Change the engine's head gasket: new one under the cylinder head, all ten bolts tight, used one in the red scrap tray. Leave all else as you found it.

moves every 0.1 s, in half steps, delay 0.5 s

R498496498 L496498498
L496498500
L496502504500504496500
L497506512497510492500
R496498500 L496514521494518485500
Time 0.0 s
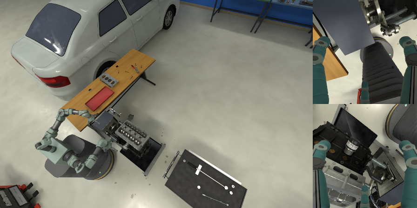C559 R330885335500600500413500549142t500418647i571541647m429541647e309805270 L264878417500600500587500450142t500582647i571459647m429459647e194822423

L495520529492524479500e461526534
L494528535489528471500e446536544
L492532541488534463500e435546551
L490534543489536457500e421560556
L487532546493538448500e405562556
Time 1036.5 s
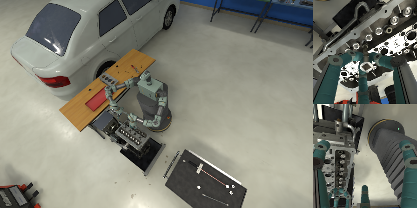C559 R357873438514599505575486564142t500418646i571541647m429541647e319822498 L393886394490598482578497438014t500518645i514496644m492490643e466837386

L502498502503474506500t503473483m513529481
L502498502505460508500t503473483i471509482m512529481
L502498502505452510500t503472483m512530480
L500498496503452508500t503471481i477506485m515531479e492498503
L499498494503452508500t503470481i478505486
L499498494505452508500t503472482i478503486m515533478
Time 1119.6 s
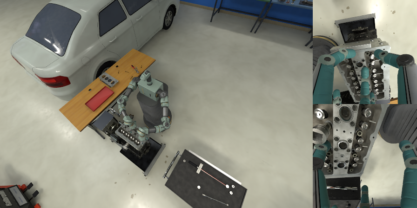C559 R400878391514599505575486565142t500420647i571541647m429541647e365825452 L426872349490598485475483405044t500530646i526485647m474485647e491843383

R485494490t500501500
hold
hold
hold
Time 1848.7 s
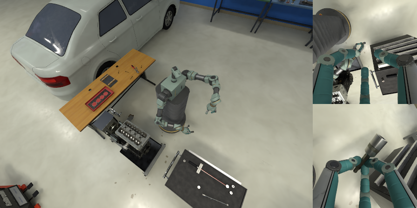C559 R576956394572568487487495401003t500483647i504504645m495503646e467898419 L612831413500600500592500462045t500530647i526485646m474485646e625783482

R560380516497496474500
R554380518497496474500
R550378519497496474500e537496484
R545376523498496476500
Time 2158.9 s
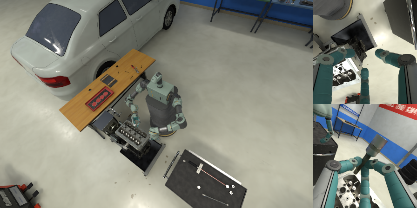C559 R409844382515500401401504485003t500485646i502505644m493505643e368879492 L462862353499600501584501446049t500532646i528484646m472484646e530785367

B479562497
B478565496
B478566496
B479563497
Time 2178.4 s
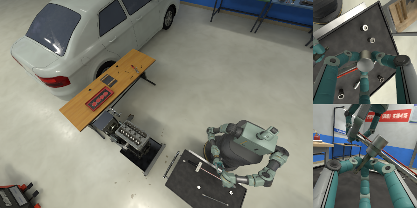C559 R626890265491472404406534499003t500485646i502505644m493504643e639927388 L632871242537590475573456449023t500523645i517489646m488491645e681813258

hold
R513498491e491500487
R532502464e508512459 L504496502
R550504440e525522433
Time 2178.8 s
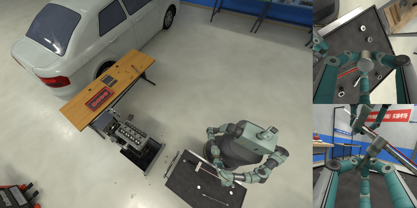C559 R626890265491472404406534499003t500485646i502505644m493504643e638927388 L631868243539588473572452450023t500523645i517489646m488491645e678816260

R561506427e540526417
R565506425e546524417
R565508425e550520418
R556504438e545514431
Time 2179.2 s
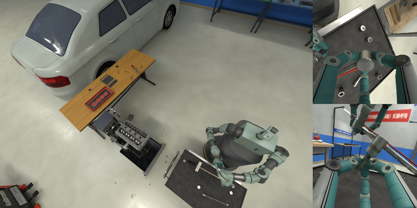C559 R626890264491472404406534499003t500485646i502505644m493504643e636927386 L631868243539588473572452450023t500523645i517489646m487491645e678816260

R536502462e528508457
Re510502481
hold
hold
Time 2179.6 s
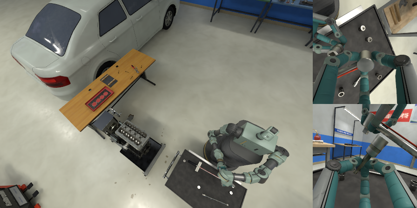C559 R635891253491472405406534499003t500485646i502505644m493504643e642931376 L631868243539588473572452450023t500523645i517489646m487491645e678816260

Li463525467m533522470
R502496500
R502496498
R499492488498498502500
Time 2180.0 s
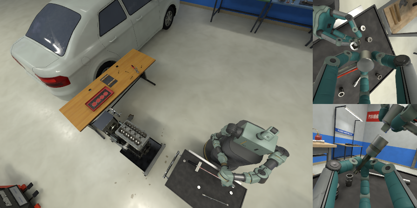C559 R642892245491472404406534499003t500485646i502505644m492504643e648933367 L631868243539588473572452450023t500523645i517489646m487491645e678816260

R498486476496496502500
R494482464494494505500
R494482462494492503500
R495484472
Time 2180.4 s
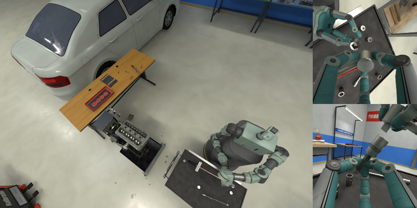C559 R642892245491472404406534499003t500485646i502505644m492504643e648933367 L631868243539588473572452450023t500523645i517489646m487491645e678816260

hold
R502490500
R502494504500500502500
hold
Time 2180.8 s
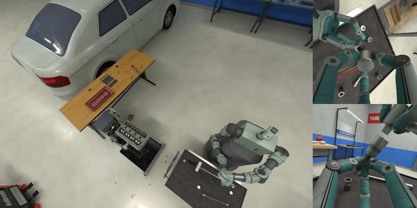C559 R640890240494469405405532496003t500485646i502505644m492504643e644932362 L631868243539588473572452450023t500523645i517489646m487491645e678816260

hold
hold
hold
R504496500 Lt500469482i464526466m532523470
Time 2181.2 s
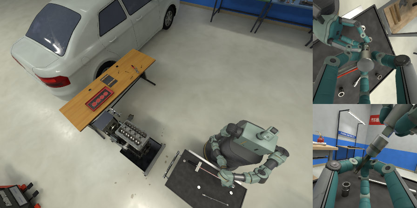C559 R640889238495469405405532494003t500485646i502505644m492504643e642931360 L631868243539588473572452450023t500523645i517489646m487491645e678816260

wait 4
R502494502
R500494502
R500492504
R500492504
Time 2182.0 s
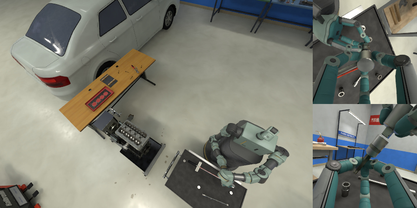C559 R640889238496469405405531494003t500485646i502505644m492504643e642931360 L631868243539588473572452450023t500523645i517489646m487491645e678816260

R500492504
R500490502
R500490502
R500488502
R498490504
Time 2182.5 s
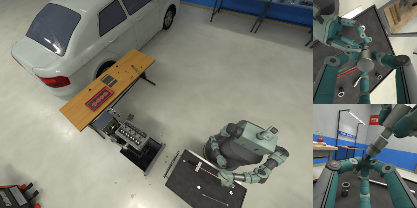C559 R640888238496469405405531494003t500485646i502505644m492504643e642931360 L631868243539588473572452450023t500523645i517489646m487491645e678816260

R498490504
R498490504
hold
hold
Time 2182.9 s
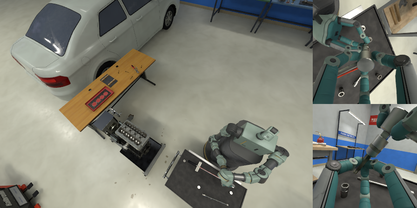C559 R639887239496469405405531494003t500485646i502505644m492504643e641931360 L631868243539588473572452450023t500523645i517489646m487491645e678816260

hold
hold
hold
hold
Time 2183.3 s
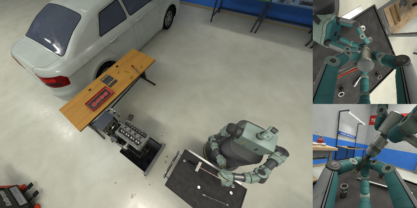C559 R638886239496469405405531494003t500485646i502505644m492504643e640930360 L631868243539588473572452450023t500523645i517489646m487491645e678816260

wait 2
R500494502
R498490502
R496488502
R498486502
R498486504
R499484506
R497482506
R497480506 Lm532522471
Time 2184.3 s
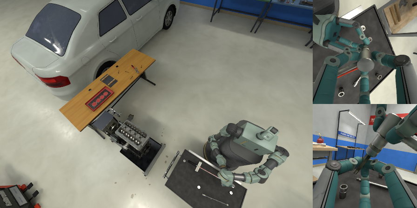C559 R638885239496469405405531494003t500485646i502505644m492504643e639930360 L631868243539588473572452450023t500523645i517489646m487491645e678816260

R495478507e479492496
R495478507
R495476507
R494478505
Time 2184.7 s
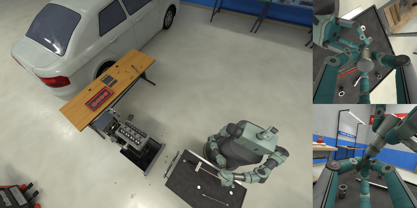C559 R637884240496469405405531494003t500485646i502505644m492504643e637930360 L630867244539588473572452450023t500523645i517489646m487491645e678816260

R494478505
R494478505
hold
Ri471479466
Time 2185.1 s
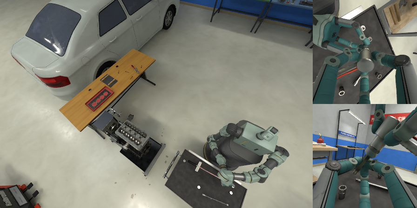C559 R637883240496470405405531494003t500484646i501504644m492504643e635929361 L630867244539588473572452450023t500523645i517489646m487491645e678816261

hold
hold
R498488504
R500494502
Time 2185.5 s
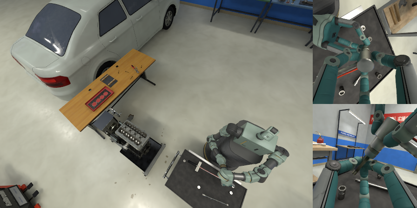C559 R637882240496470405405531494004t500484646i500504644m491503643e634929360 L630866244539588473572452450023t500523645i517489646m487491645e678816261

R504500500
R506504497
R506508497
R508510497
R508510497
R508510497
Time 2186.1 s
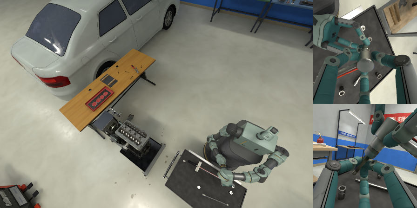C559 R637883240496469405405531494004t500484646i500504644m491504643e635929360 L630867244539588473572452450023t500523645i517489646m487491645e678816261

R508510497
R508510497
Ri470478465
R508506499
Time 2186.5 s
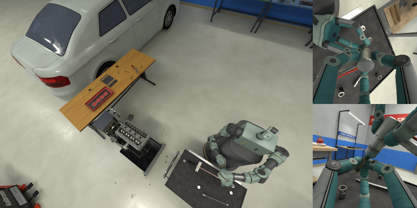C559 R638884240496469405405531494004t500485646i500505644m491504643e637930360 L631868243539588473572452450023t500523645i517489646m487491645e678816260

hold
hold
R504500502 Lt500468481i464526465m531522472
R502494502
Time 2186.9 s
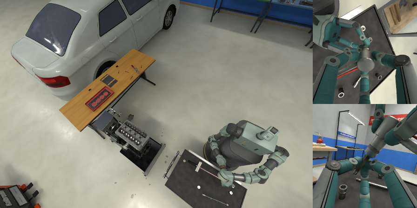C559 R638885239495468405405531494003t500485646i501505644m492504643e639930360 L631869243539588473572452450023t500523646i517490646m487492645e679817259

R500492502
R500490502
hold
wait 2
Lt500476488i470520477m525518481
